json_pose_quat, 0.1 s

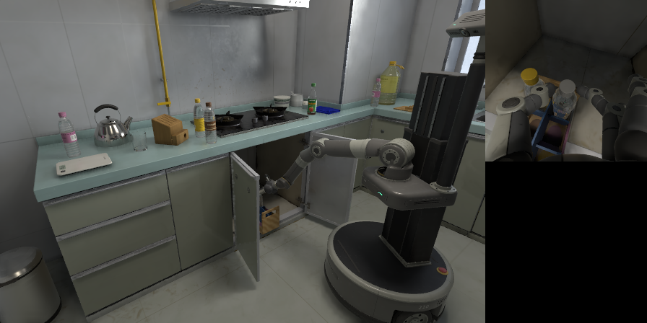R 572 -690 298, 55 -62 -56, -72 -69 5, 39, tips 0 -32 175, 30 113 166, 0 30 178, -30 111 167. Base. Camera 859 1037 1290, -9 -92 -39, -99 11 -3
{"arm": {"position": [0.572, -0.690, 0.298], "rotation": [0.203, 0.815, -0.337, 0.424], "gripper": 0.039, "thumb": [0.000, -0.032, 0.175], "index": [0.030, 0.113, 0.166], "middle": [0.000, 0.030, 0.178], "ring": [-0.030, 0.111, 0.167]}, "base": [0.000, 0.000, 0.000]}

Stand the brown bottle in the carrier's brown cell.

{"arm": {"position": [0.572, -0.690, 0.300], "index": [0.030, 0.124, 0.157], "middle": [0.000, 0.031, 0.178], "ring": [-0.030, 0.122, 0.159]}}
